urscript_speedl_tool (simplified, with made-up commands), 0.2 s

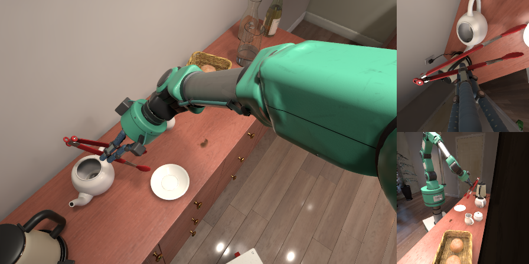R -214 654 348, -66 72 -20, 53 63 57, 9. Camera 930, 5 83 56, 100 -6 0

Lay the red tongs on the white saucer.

speedl(in_tool([-0.093, 0.129, 0.022, -0.65, -0.24, 0.03]), a=5)
rq_move(242)
